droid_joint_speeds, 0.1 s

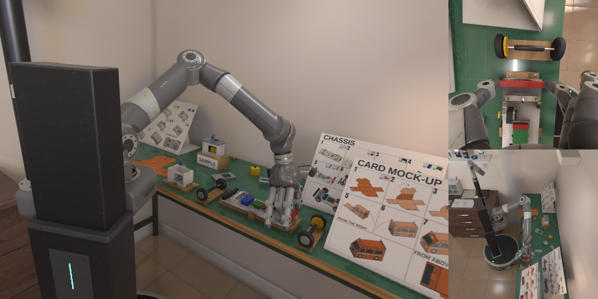R joints 20 55 -69 110 45 51 78, 195 -556 56, -14 -27 -95, -90 43 1, 92, tips 0 -61 176, 30 115 165, 0 55 178, -30 114 165. Torso joints 690. Base. Camera -641 -450 539, 93 15 -33, 19 -98 7

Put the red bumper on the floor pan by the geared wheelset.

[0.02, 0.04, 0.05, 0.00, 0.06, -0.04, 0.00, 0.49, 0.000, 0.000, 0.000, 0.000, 0.000, 0.000, 0.000, 0.000, 0.000, 0.000, 0.000, 0.000, 0.000, 0.000, 0.000, 0.00]
